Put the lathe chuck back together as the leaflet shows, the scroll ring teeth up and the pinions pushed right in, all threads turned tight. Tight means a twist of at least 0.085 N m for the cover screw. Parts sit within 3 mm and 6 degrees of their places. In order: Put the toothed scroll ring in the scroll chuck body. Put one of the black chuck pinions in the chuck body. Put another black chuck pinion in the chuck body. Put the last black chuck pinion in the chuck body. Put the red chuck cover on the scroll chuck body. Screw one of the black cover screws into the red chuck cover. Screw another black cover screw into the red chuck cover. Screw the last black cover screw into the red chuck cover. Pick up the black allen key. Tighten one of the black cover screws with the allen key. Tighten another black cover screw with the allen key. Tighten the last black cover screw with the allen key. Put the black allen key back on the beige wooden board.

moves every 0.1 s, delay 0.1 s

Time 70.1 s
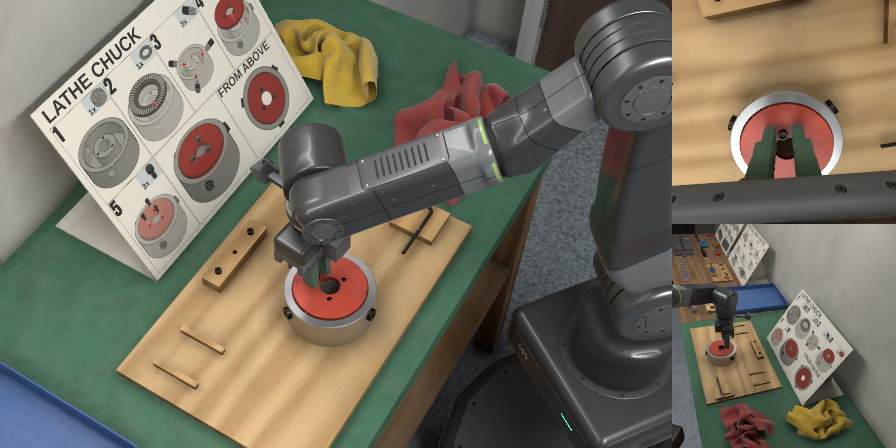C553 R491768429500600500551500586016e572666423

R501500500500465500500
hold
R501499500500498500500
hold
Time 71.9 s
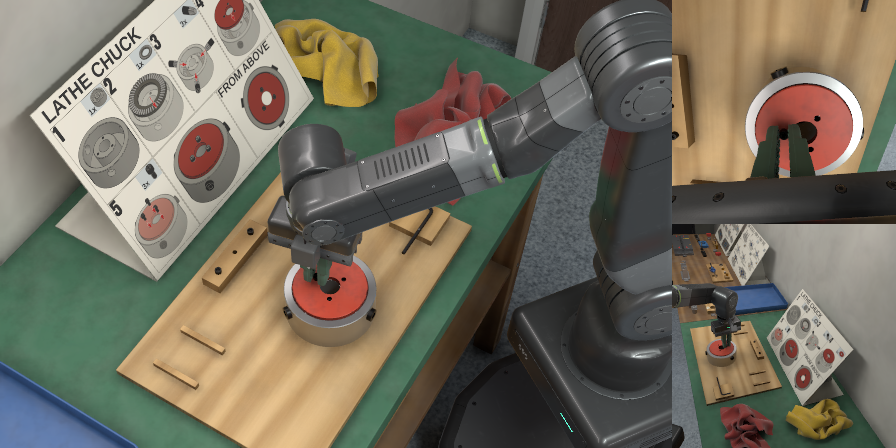C553 R490769428499600500594500466009e572666423

R502499501500560500500
R502499501500559500500
R502499501500559500500
R502499501500559500500
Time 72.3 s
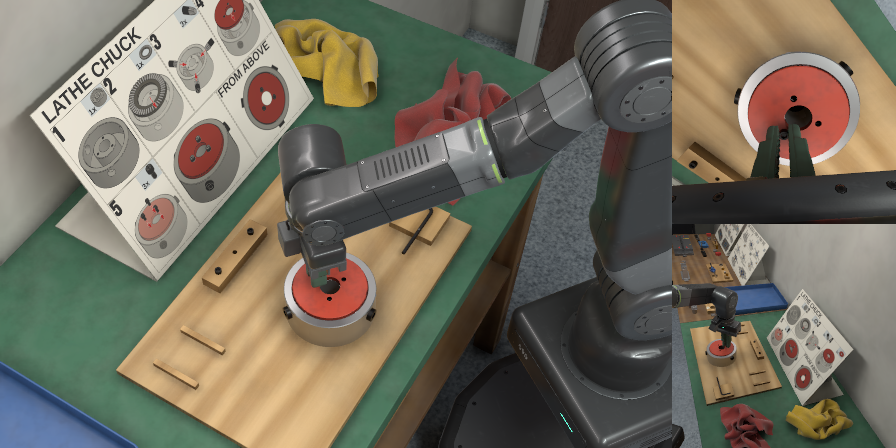C553 R490769428500600500532500405009e572666423

R502499500499559500500
R502499500499559500500
R502499500500559500500
R502499500500560500500
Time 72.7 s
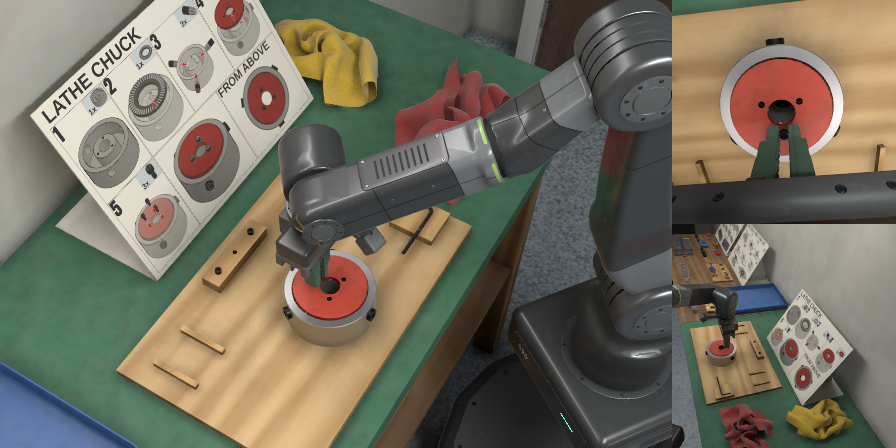C553 R490769429500600500438500422009e572666423

R501499500500560500500
R501499500499559500500
R501499500499559500500
R501499500500559500500
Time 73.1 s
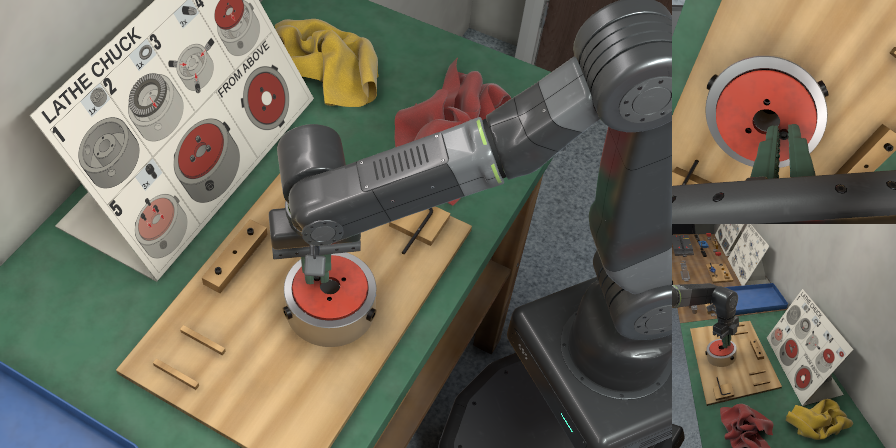C553 R490769429500600500400500500009e572666423

R501499500500559500500
R501499500500559500500
R501499500500555500510
R501499500500535500507
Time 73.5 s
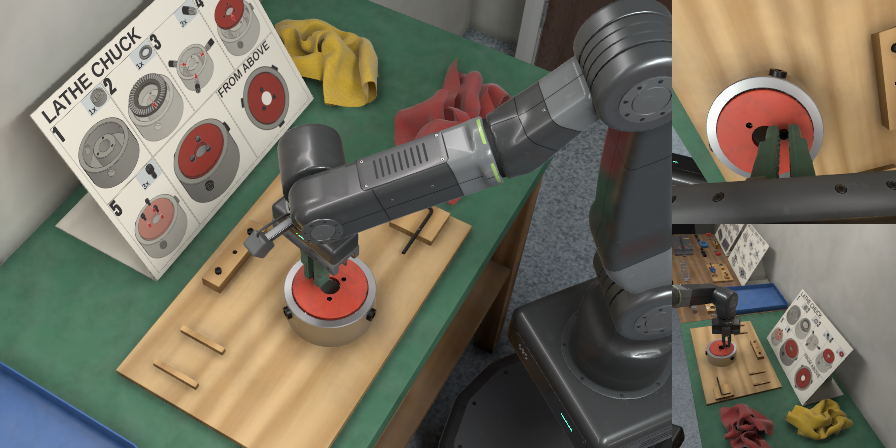C553 R490769429500600500437500577009e572666423

hold
hold
R501500500500496500500
R501500500500475500500
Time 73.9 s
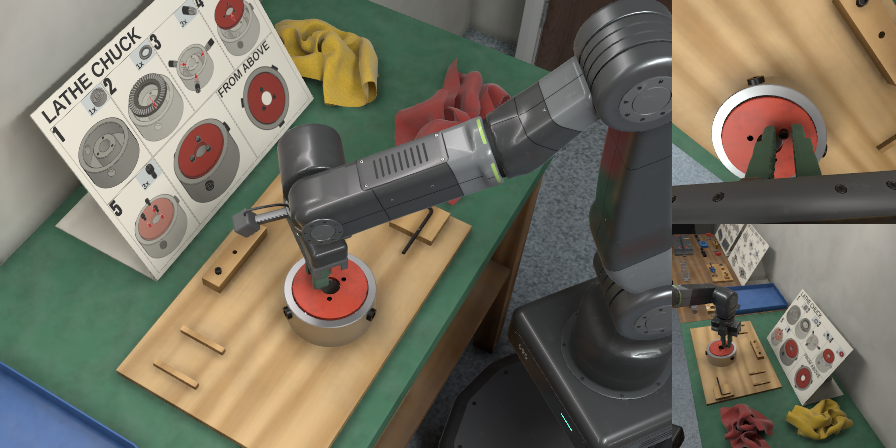C553 R491769429500600500463500593016e572666423

R501500500500453500500
R501499500500443500500
R501499500500441500500
R501500500500441501500
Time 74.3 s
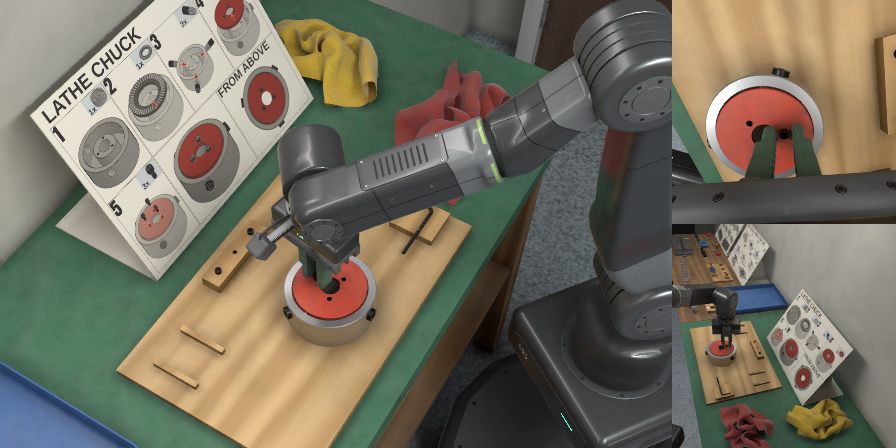C553 R491769429500600500418500558016e572666423

R501500500500441500500
R501499500500441500500
R500499500500440500500
R501500500500440500500
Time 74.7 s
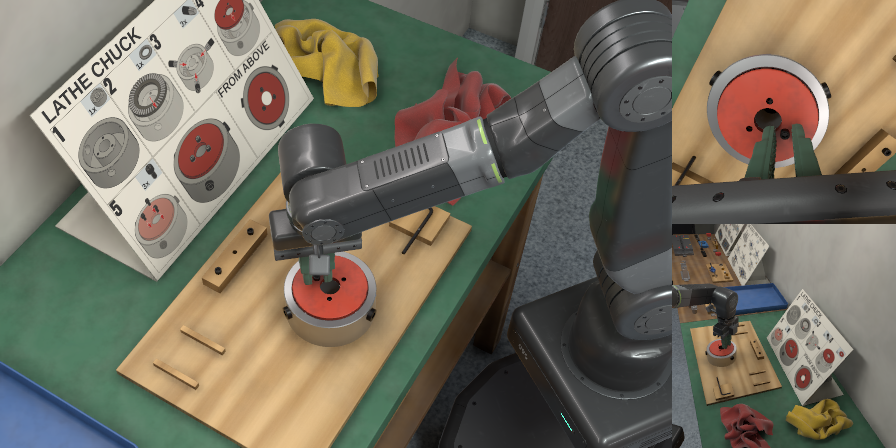C553 R491769429500600500404500473016e572666423

R501500500500441500500
R501499500500441500500
R501499500501441500500
R501500500501441500500
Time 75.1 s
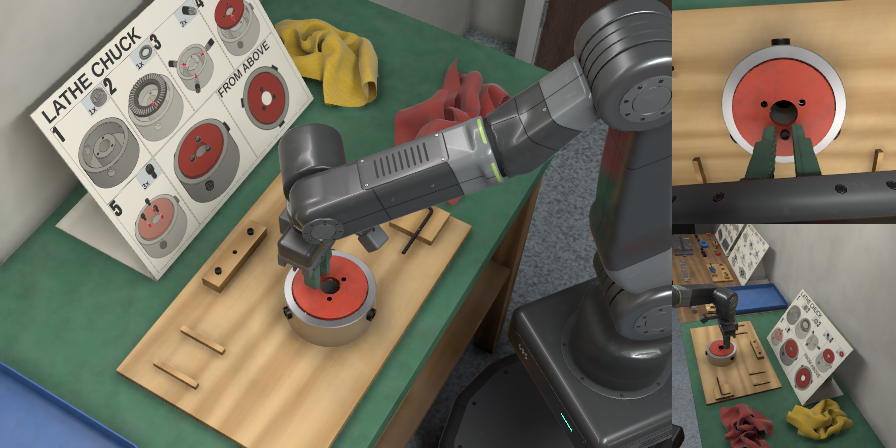C553 R491769429500600500461500408016e572666423

R500500499500441500500
R500499500500441500500
R501499500500441500500
R501499500500441500500
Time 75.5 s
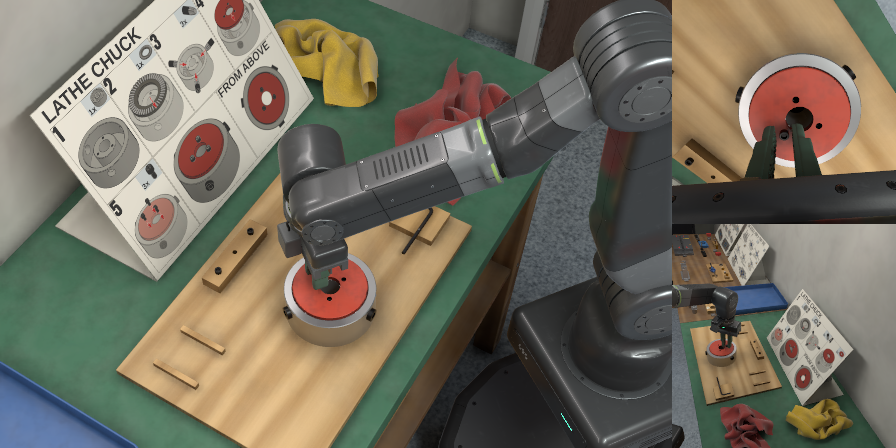C553 R490769429500600500547500412016e572666423

R501500500500441500500
R501500500500440500500
R501499500500440500500
R501499500500441501500
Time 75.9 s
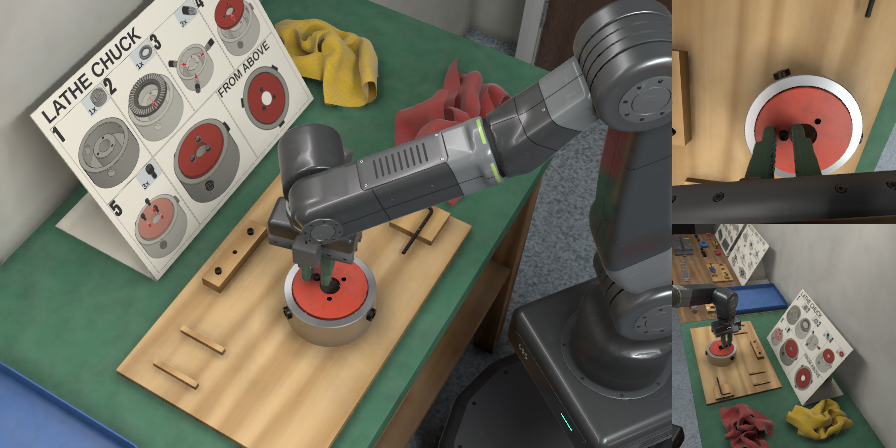C553 R491769429500600500596500471016e572666423

R501500500500441501500
R501500500501441500500
R500499500501441500500
R500499499500441500500
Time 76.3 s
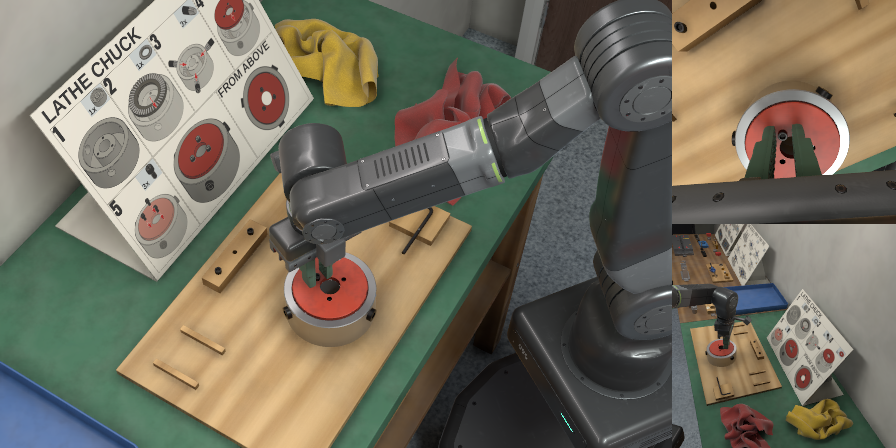C553 R491769429500600500583500556016e572666423

R501499500500445500484
R501500500500465500500
hold
hold
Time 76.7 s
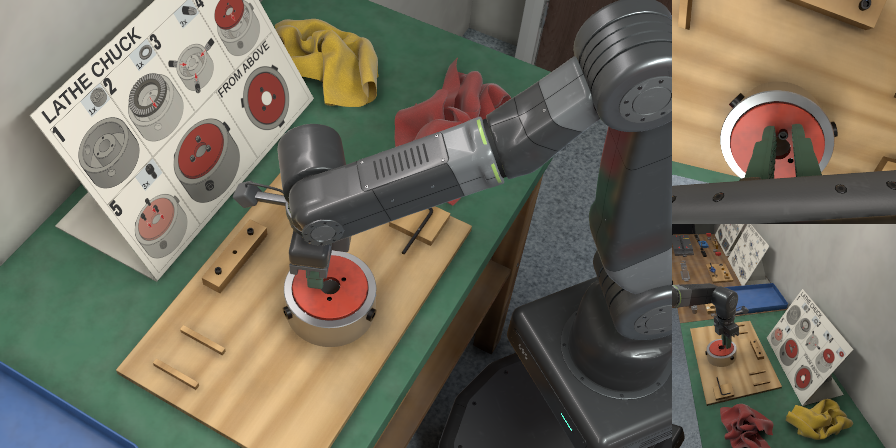C553 R491769429500600500512500599016e572666423

hold
R501499500500500500500
hold
hold
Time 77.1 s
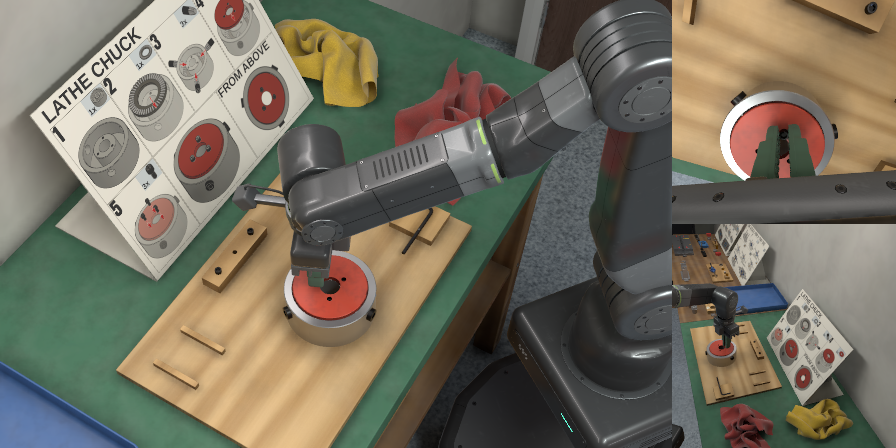C553 R491769428500600500511500599009e572666423

R501499500500525500500
R501499500500550500500
R501499501500558500500
R501499501500559500500
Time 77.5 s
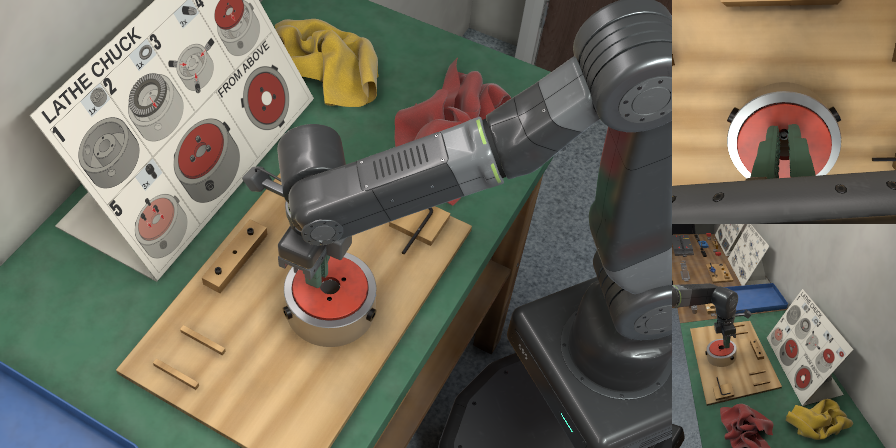C553 R491769428500600500555500583009e572666423

R501499501500559500500
R501499501500559500500
R501499501500559500500
R501499501500559500500
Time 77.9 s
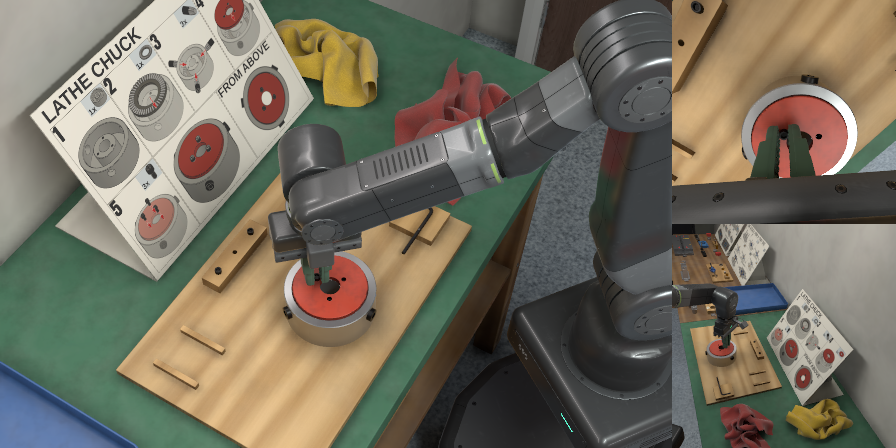C553 R490769428500600500600500510009e572666423

R501499501500559500500
R501499501500560500500
R501499501500560500500
R502499501500559500500
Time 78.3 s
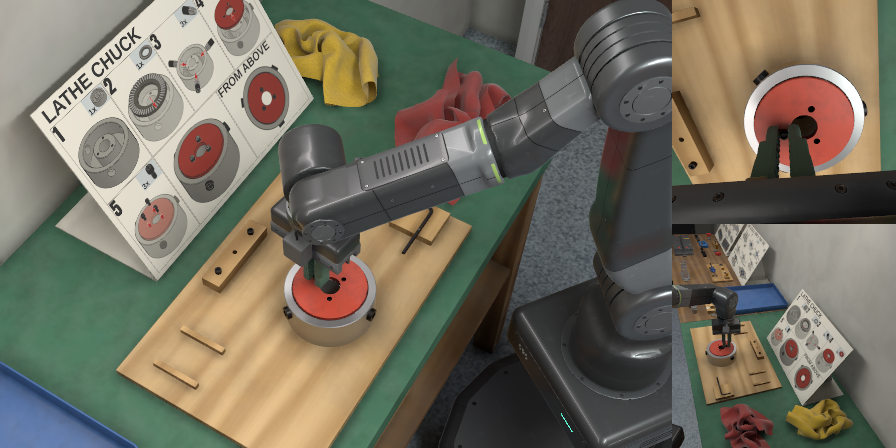C553 R490769428499600500570500428009e572666423

R502499501500559500500
R502499501500559499500
R502499500500559499500
R502499500500559500500
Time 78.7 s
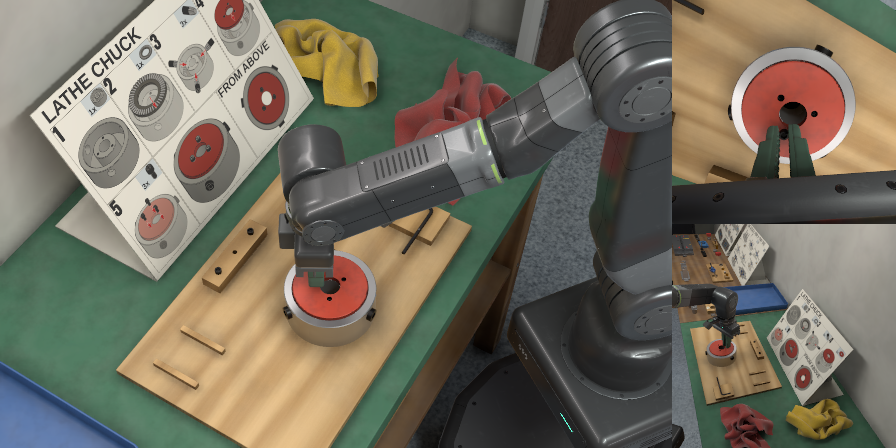C553 R490769429500600500500500400009e572666423

R502499500500559500500
R502499500500559500500
R502499500500559500500
R501499500499559500500
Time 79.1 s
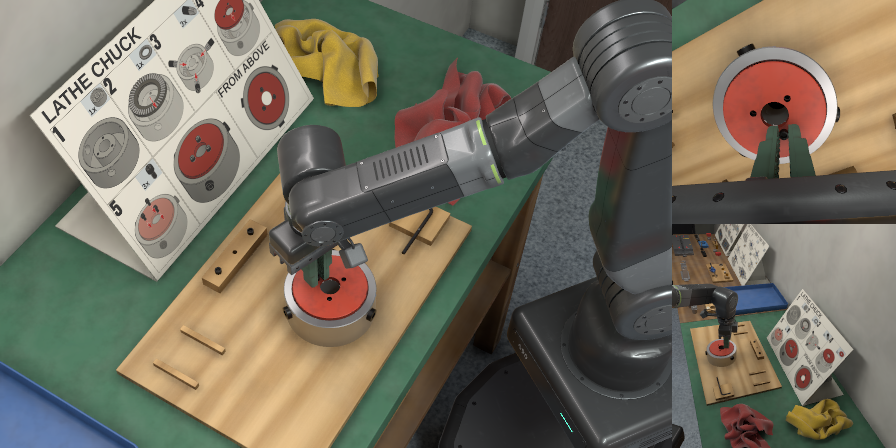C553 R490769429500600500422500437009e572666423

R501499500499560500500
R501499500500560500500
R501499500500559500500
R501499500500559500500
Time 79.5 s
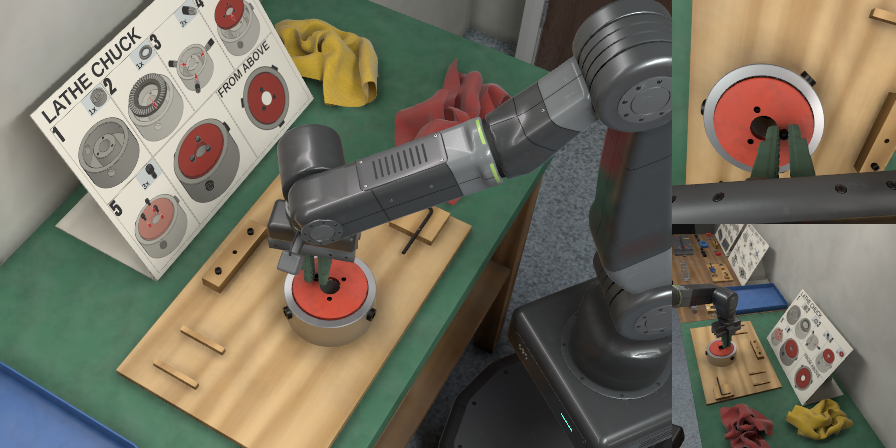C553 R490769429500600500405500533009e571666423

R501499500500559500500
R501499500500555500510
R501499500500535500507
hold
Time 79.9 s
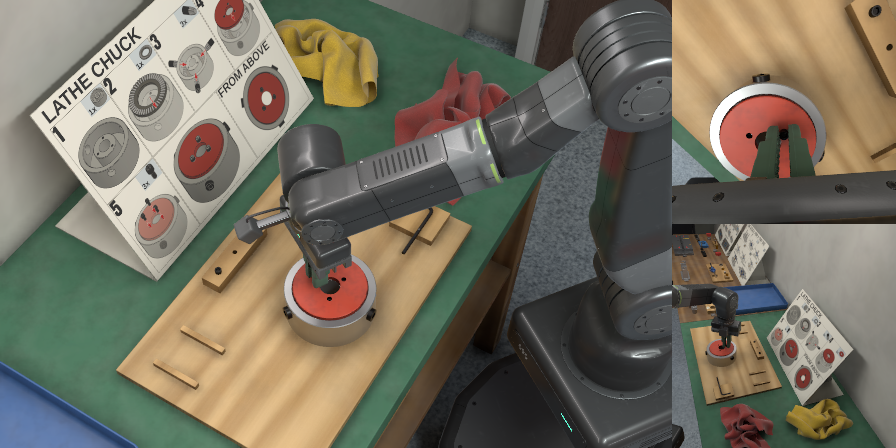C553 R491769429500600500459500591009e572666423

hold
R501500500501496500500
R501500500501475500500
R501499500500453500500
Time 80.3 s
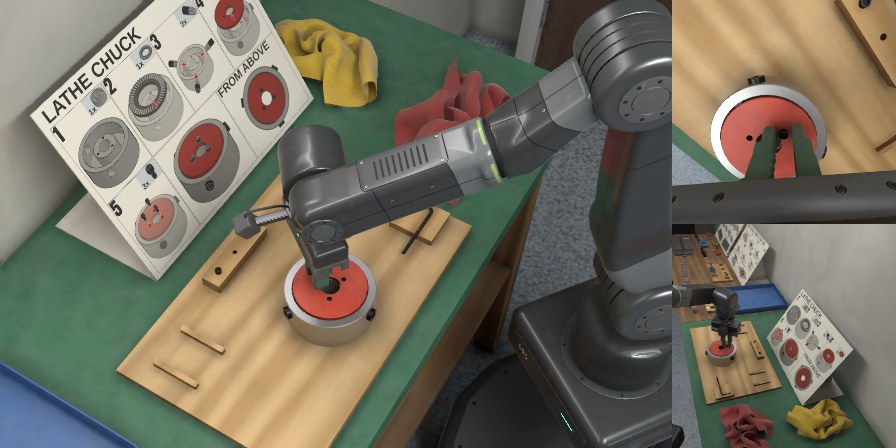C553 R491769429500600500457500590016e572666423

R501499500500443500500
R501499500500441500500
R501500500500441500500
R501500500500441500500
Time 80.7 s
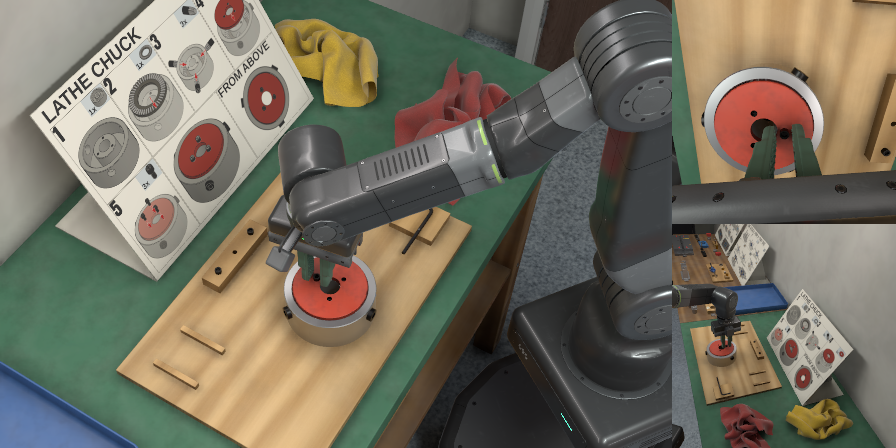C553 R491769429500600500408500538016e572666423

R501499500500440500500
R501499500500440500500
R500500500500441500500
R500500500500441500500
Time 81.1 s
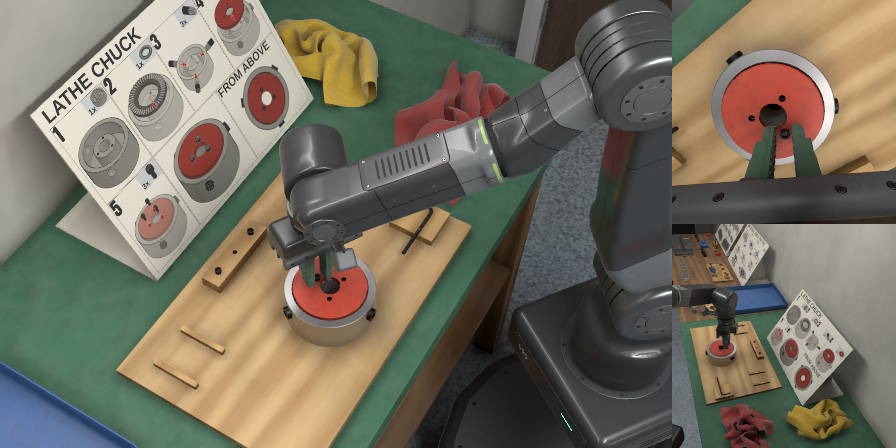C553 R491769429500600500418500442016e572666423

R501499500500441500500
R501499500501441500500
R501500500501441500500
R501500499500441500500
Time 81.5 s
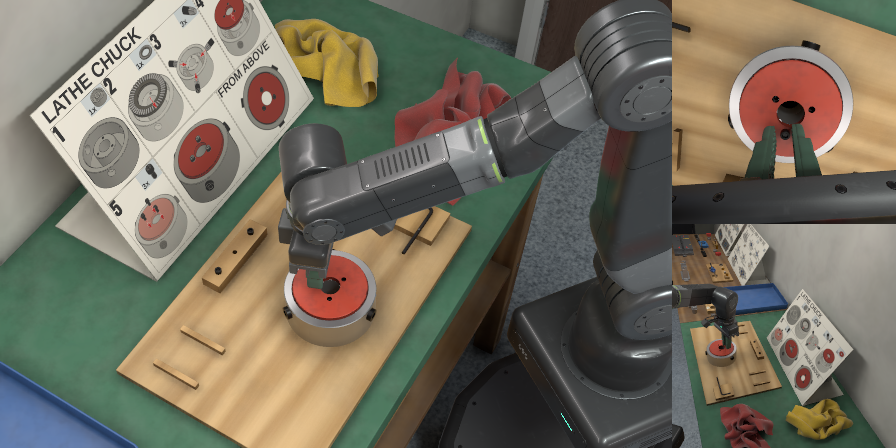C553 R491769429499600500482500402016e572666423

R501499500500441500500
R501499500501441500500
R501499500501441500500
R501500500500440500500
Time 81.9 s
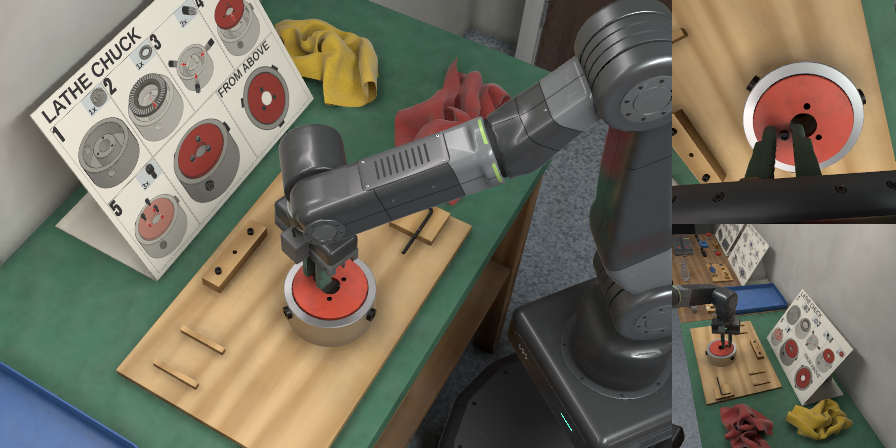C553 R491769429500600500573500432016e572666423

R500500500500440500500
R500499500500441500500
R501499499500441500500
R501500500500441500500
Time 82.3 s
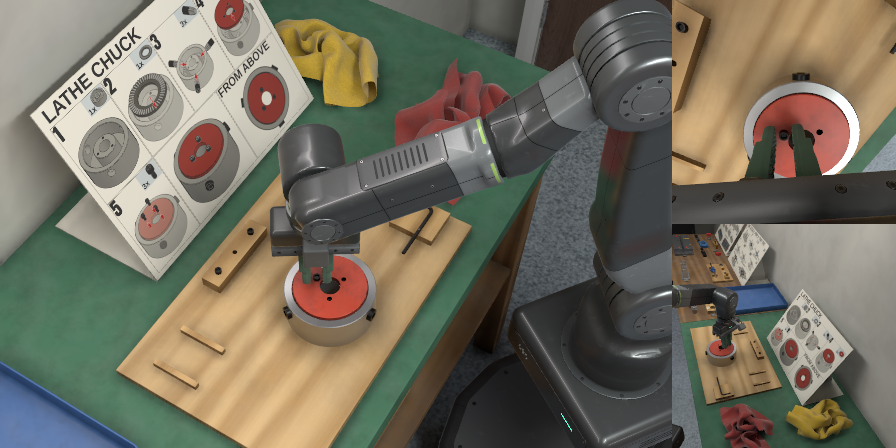C553 R490769429500600500599500515016e572666423

R501500500501441500500
R501499500501441500500
R501499500500441500500
R501499500500445500484
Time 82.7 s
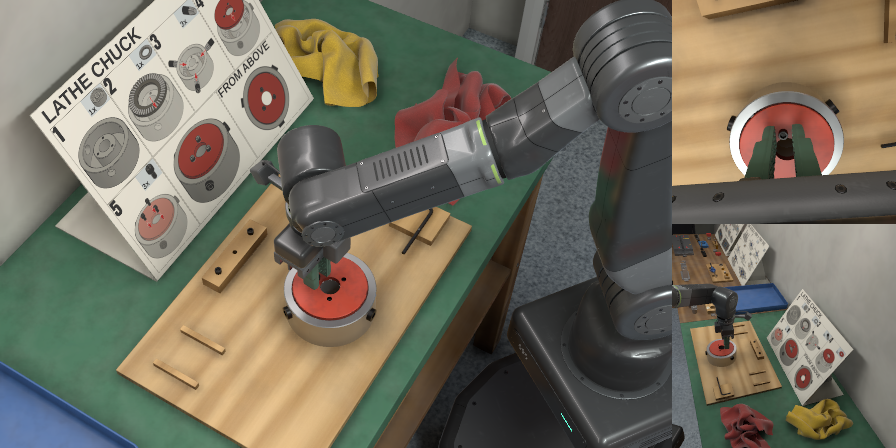C553 R491769429500600501551499586016e572666423

R501500500500465500500
hold
hold
R500499500500500500500
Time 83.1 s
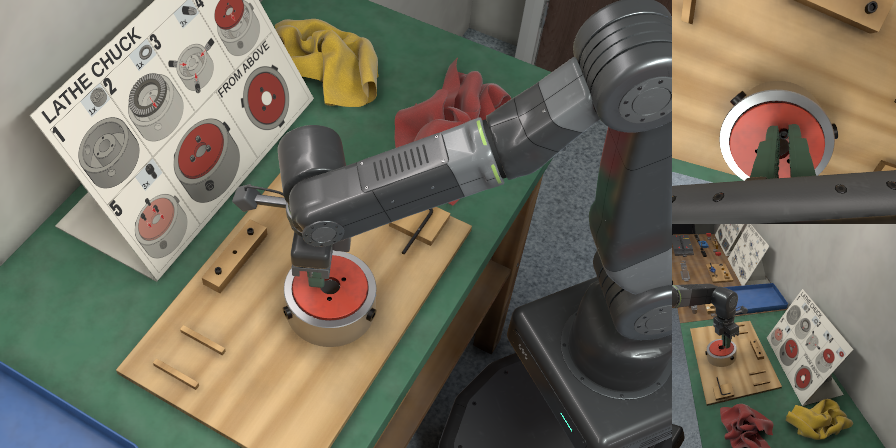C553 R491769428500600500511500599009e572666423

hold
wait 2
R500499500500525501500
R500498500500550501500
R500498501500559501500
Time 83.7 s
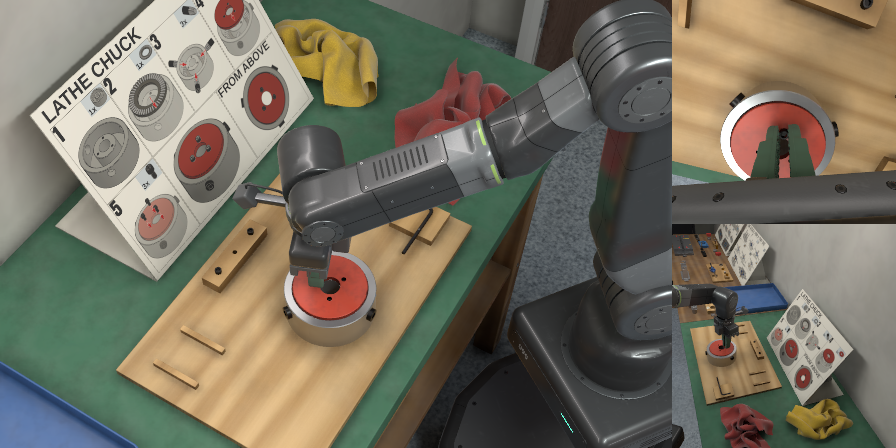C553 R491769428500600500525500597009e572666423

R501498501500559501500
R501498501500559500500
R501498501500559500500
R501498501500559500500
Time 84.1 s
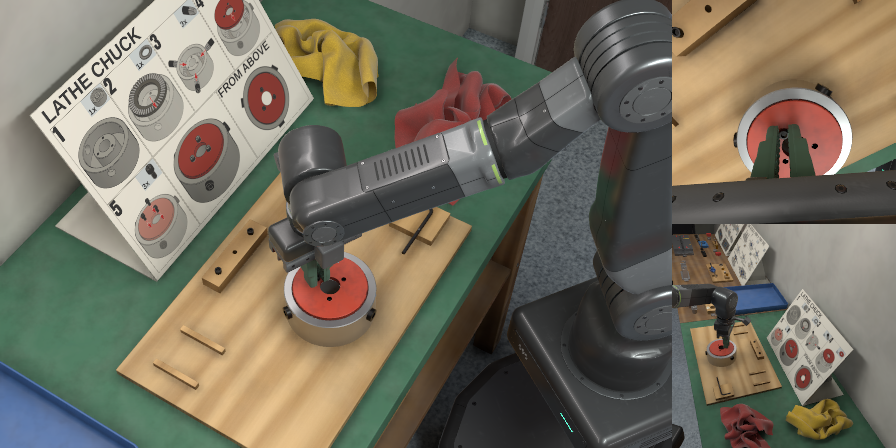C553 R491769428500600500591500542009e572666423

R501498501500559500500
R501498501500559500500
R502498501500559500500
R502498501500559500500
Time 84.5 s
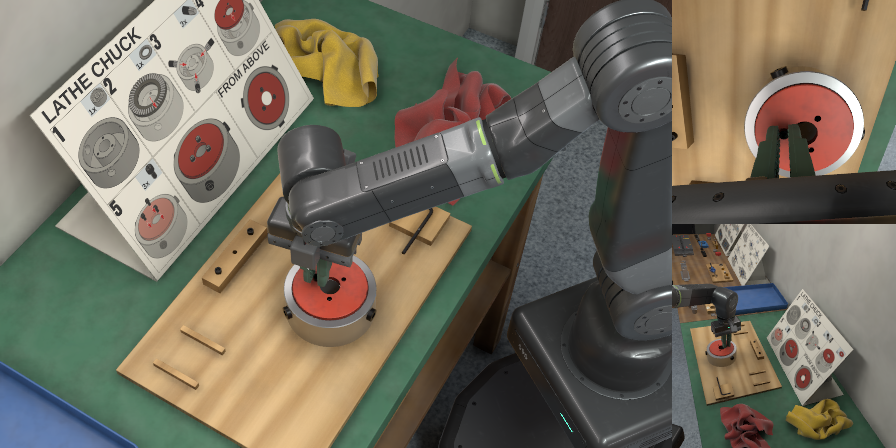C553 R490769428500600500590500456009e572666423

R502498501500560500500
R502498501500560500500
R502498501500559500500
R502498501500559500500
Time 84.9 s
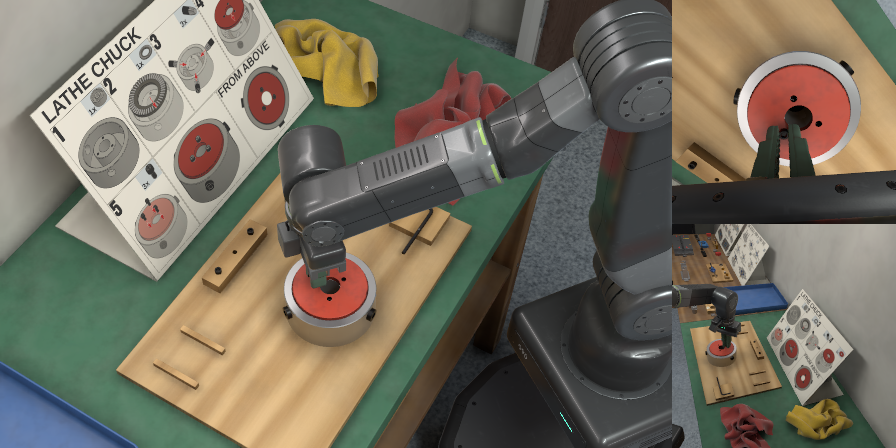C553 R490769428499600500532500405009e572666423

R502498500499559500500
R502498500499559500500
R502498500500559500500
R502498500500559500500
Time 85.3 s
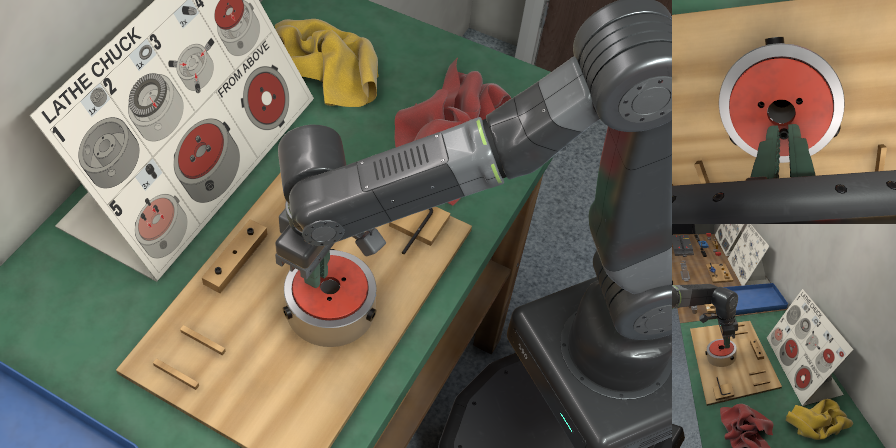C553 R490769429499600500438500422009e572666423

R502498500499559500500
R502498500499559500500
R502498500500560500500
R501498500500560500500
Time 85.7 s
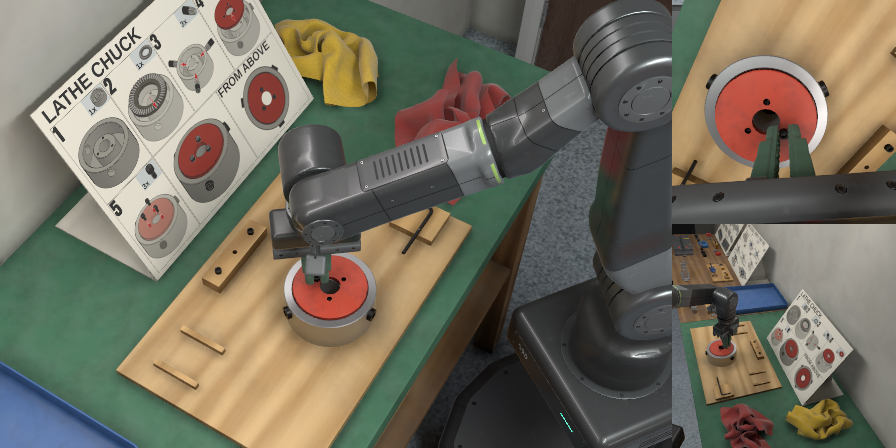C553 R490769429500600500400500499009e572666423

R501498500500559500500
R501498500500559500500
R501498500500555500511
R501498500500534501500
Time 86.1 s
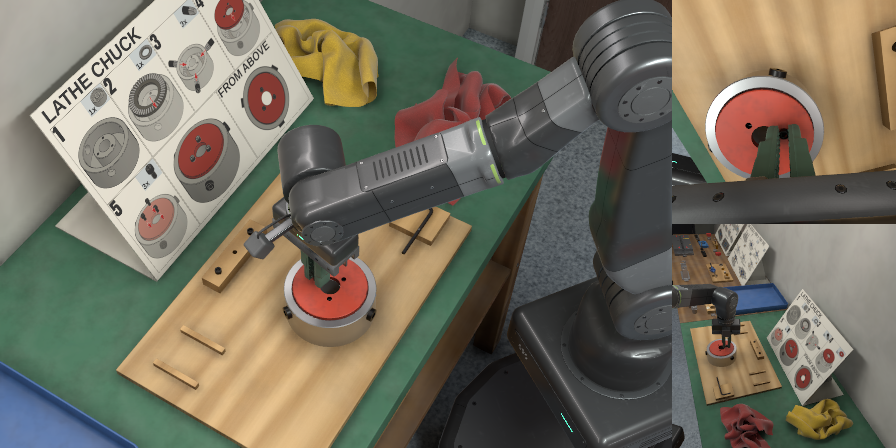C553 R491769429500600500437500578009e572666423

R501498500500512501500
R501498500500502500500
R501498500
hold
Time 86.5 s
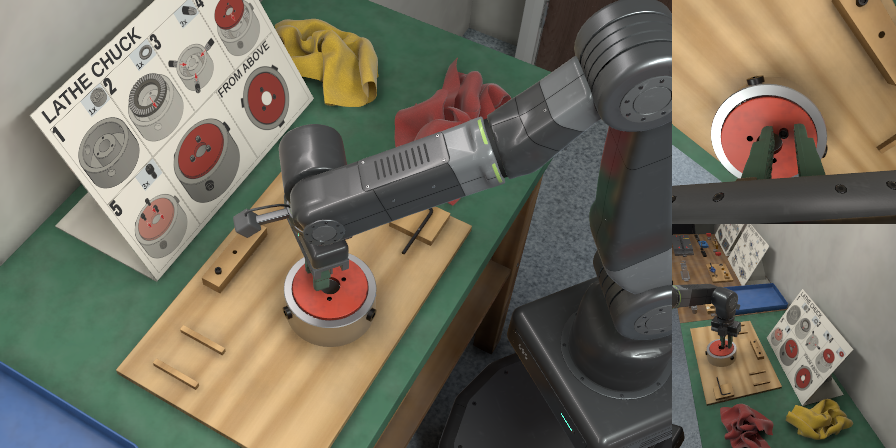C553 R491769429500600500464500593020e572666423

hold
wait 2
R498494500500494500500
R494490501500486500500
R488492504500473500500
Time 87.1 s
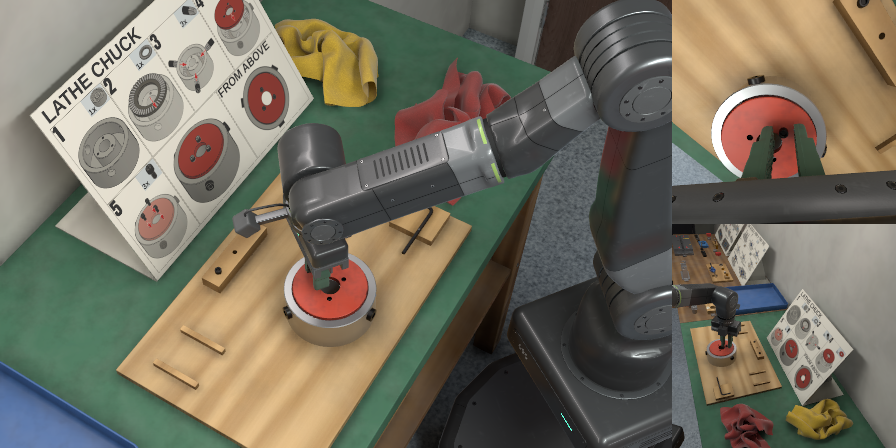C553 R491768429500600500462500593020e572666423

R483498505500460500500
R479501505500453500500
R479501505500452500500
R480501506500451500500
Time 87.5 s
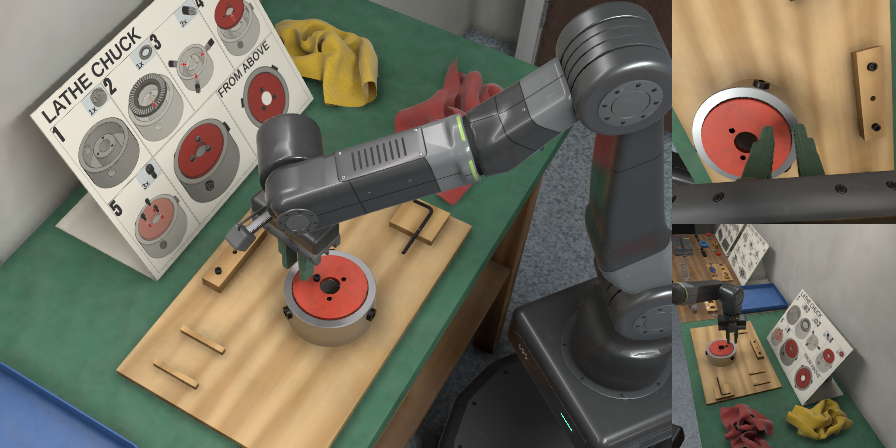C553 R483766431500600500419500558020e566667423

R480501506500451501500
R479501506500451501500
R479501506500451500500
R479501506501451500500
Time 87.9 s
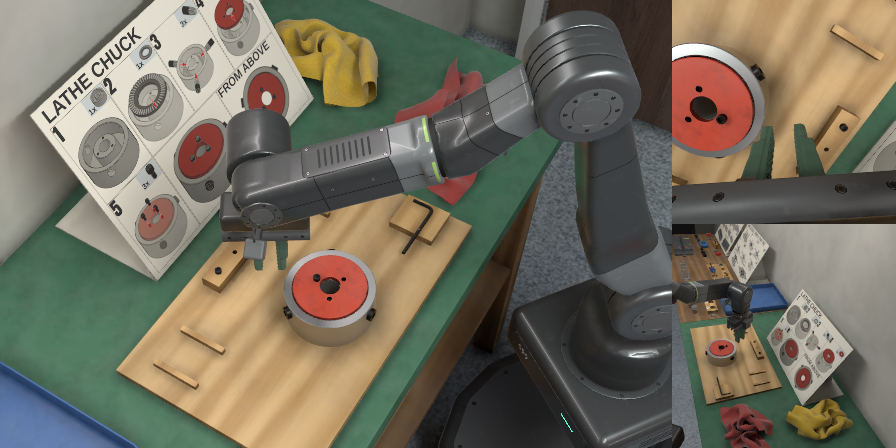C553 R475767433500600500400500498020e558671423

R479501506500451500500
R480501505500452500500
R480501505500452500500
R480502505500453501500
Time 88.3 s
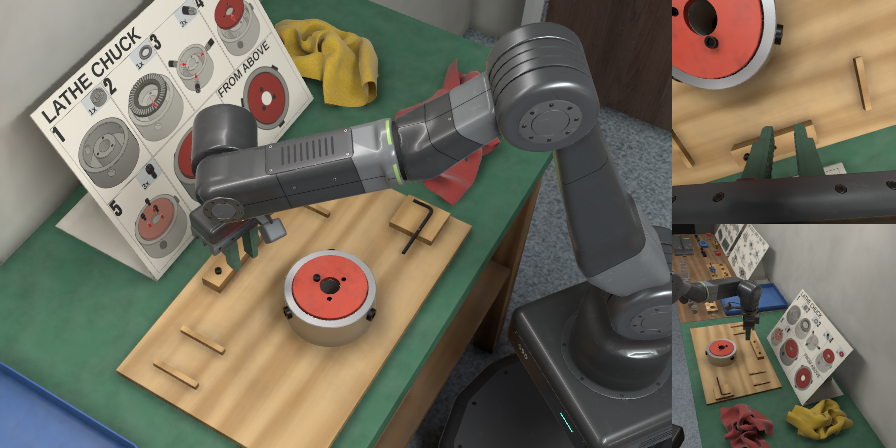C553 R464768436500600500434500425020e549675424

R482504505500457501500
R489508504500470500500
R495510502500485500500
R499507500500494501500
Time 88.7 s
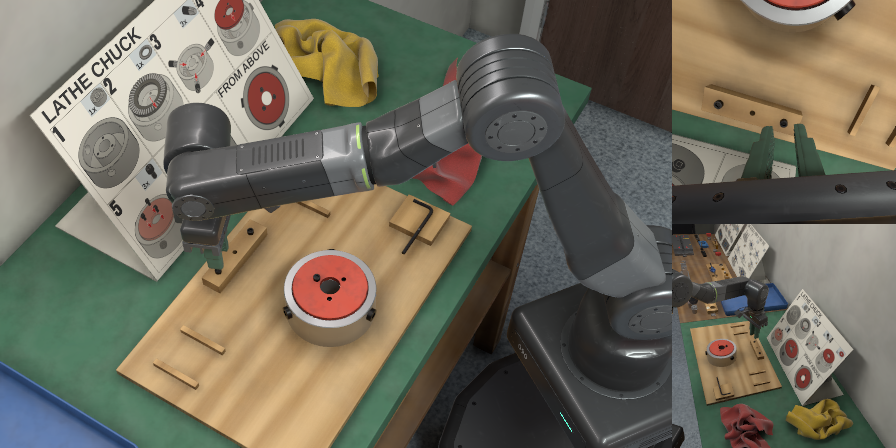C553 R456770438500600500488500401020e542679425

R501503500
hold
hold
hold
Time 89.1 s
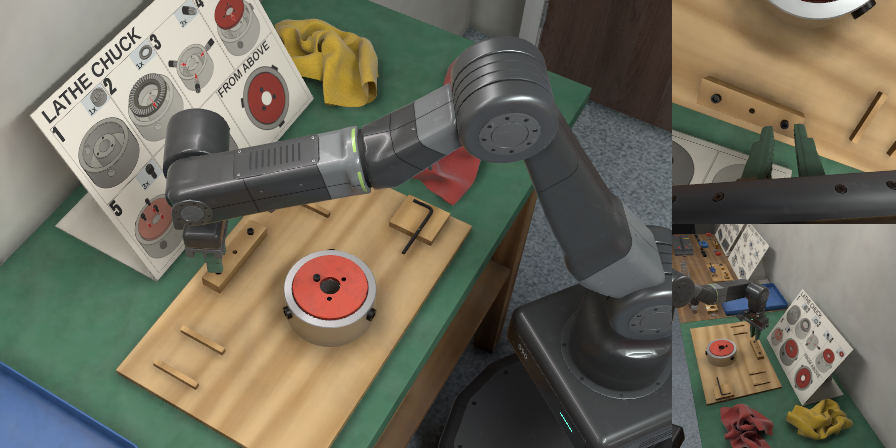C553 R456772438500600500494500400020e541680425

R501506499501500500500
R501512499
R501513499
R501510500
R501506500
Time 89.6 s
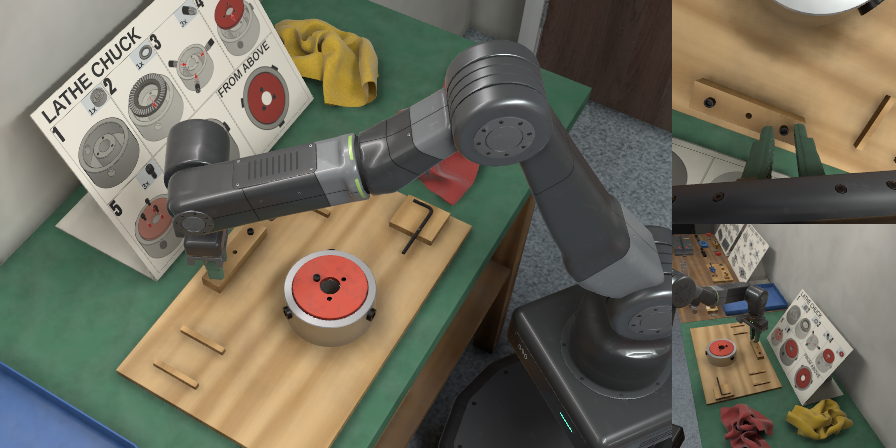C553 R456776438500600500494500400020e540681424

R501502500
R501500500
R501500500500500500480
hold
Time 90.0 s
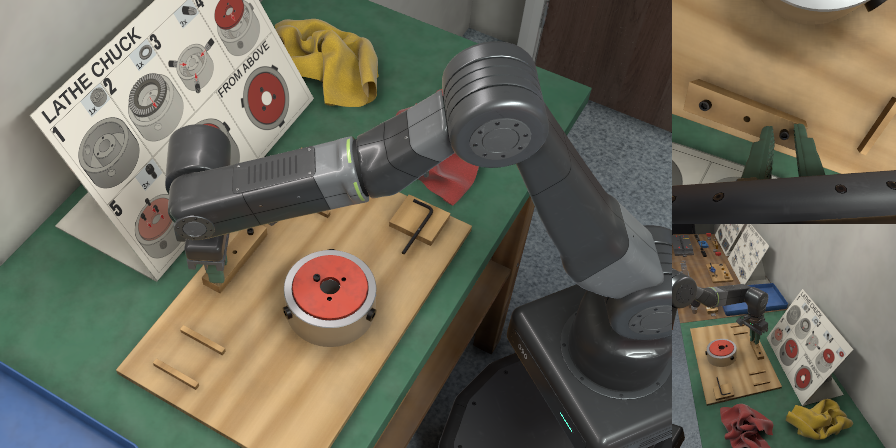C553 R456779438500600500494500400020e539681424

hold
hold
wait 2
R501489499
R502479499500499500500
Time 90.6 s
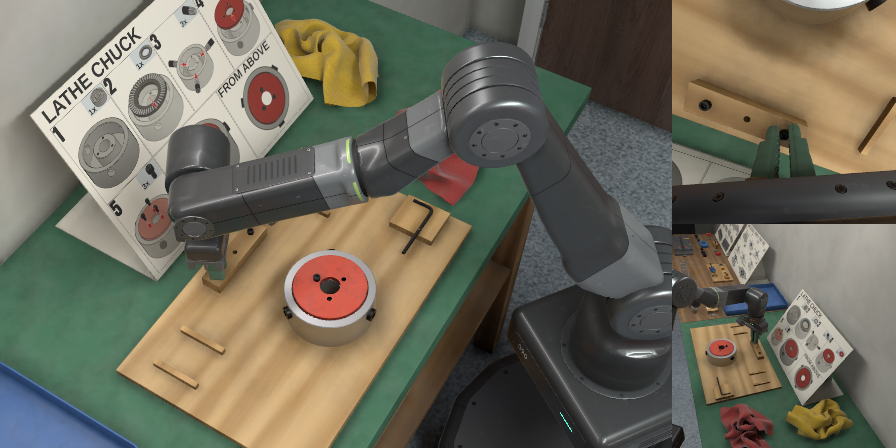C553 R456779438500600500494500400009e539681424

R505470498500493500500
R508466497500484500500
R514474494500470500500
R519485491500458500500
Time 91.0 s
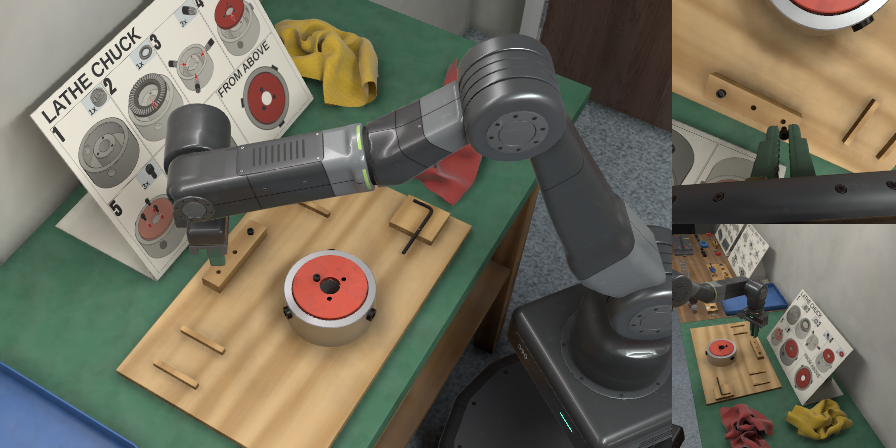C553 R457769438500600500501500400009e544678424

R522493490500452499500
R522497490500451499500
R521499490500451500500
R521499491500451500500
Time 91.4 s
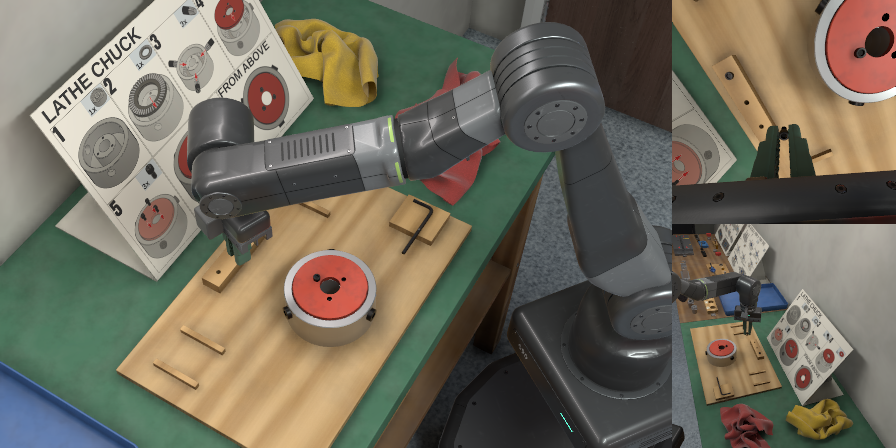C553 R466763433500600500567500426009e552673423

R522499491500451500500
R522499490500452500500
R522499490500452500500
R522499491500451500500
